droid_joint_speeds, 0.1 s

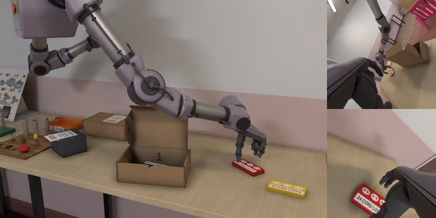R joints 24 21 48 -146 39 156, 597 -353 54, 0 0 -100, 100 2 0, 77, tips 15 1 125, 25 92 126, 5 93 126, -11 40 66, -27 38 59. L joints -10 34 134 -110 69 115, 332 127 335, 45 -18 -88, -5 97 -23, 41, tips 15 -8 118, 24 -84 120, 5 -44 74, -11 -40 66, -27 -38 59. Torso joints 587. Base. Camera -183 -1146 533, 46 85 -27, 88 -48 -1

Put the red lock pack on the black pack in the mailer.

[0.21, -0.11, -0.76, 0.34, -0.47, -0.56, 0.20, 0.000, 0.000, 0.000, 0.000, 0.000, 0.000, 0.000, 0.000, 0.000, 0.000, 0.000, 0.000, 0.000, 0.000, 0.000, 0.00, -0.02, 0.00, -0.01, 0.01, 0.00, 0.58, 0.000, 0.000, 0.000, 0.000, 0.000, 0.000, 0.000, 0.000, 0.000, 0.000, 0.000, 0.000, 0.000, 0.000, 0.000, 0.000, 0.000, 0.000, 0.00]
